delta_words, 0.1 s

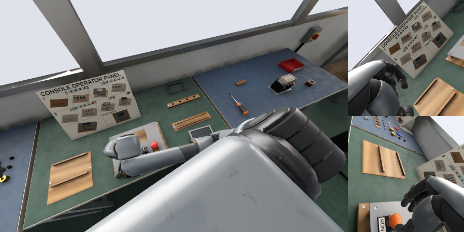R -255 599 160, 0 100 1, -95 0 30, 34, tips 17 21 124, 26 72 125, 6 72 124, -13 40 67. L -530 424 29, 0 100 0, 14 0 -99, 19, tips 18 -21 108, 26 -70 109, 6 -44 75, -13 -40 67. Base. Head -33 57. Camera 715, 0 84 54, 100 0 0

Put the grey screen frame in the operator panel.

R away 1 open 14t500490501i501513500m500506501r500500502 L right 0 open 1t501500500i500500500m500500500r500500500 B500500500 E500500
